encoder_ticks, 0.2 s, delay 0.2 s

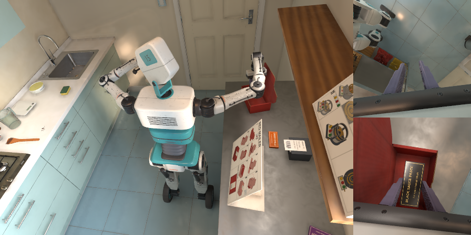R joints 88 63 -84 66 84 -105 -14, 459 -528 115, -20 -6 -98, -28 96 0, 53. L joints 94 55 -68 121 103 -100 24, 386 192 227, 10 -14 -98, 71 71 -3, 40. Torso joints 388. Base. Camera -826 -400 1279, 63 26 -73, 20 -97 -17
3051,2761,1095,2793,3008,849,1887,53,3118,2671,1273,3422,3220,907,2316,40,388,0,0,2048

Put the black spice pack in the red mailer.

3013,2757,1095,2788,3006,888,1888,50,3118,2669,1272,3421,3220,906,2316,40,388,0,0,2048
